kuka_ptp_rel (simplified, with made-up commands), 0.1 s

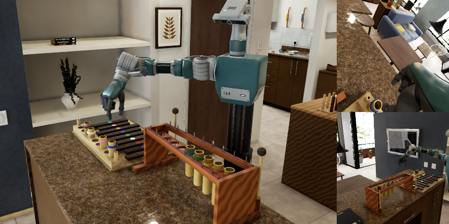R joints 77 78 -63 110 70 -74 38, 532 -346 236, 0 0 -100, 100 -10 0, 28, tips 15 17 124, 15 76 126, 6 44 74, -10 40 66, -21 39 59. Torso joints 876. Base. Camera 1519 431 663, -83 -45 -32, -48 88 1

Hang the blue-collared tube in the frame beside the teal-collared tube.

PTP_REL {A1 -2.51, A2 1.09, A3 -1.05, A4 -0.14, A5 -1.09, A6 3.59, A7 0.03}
GRIP(28.0)
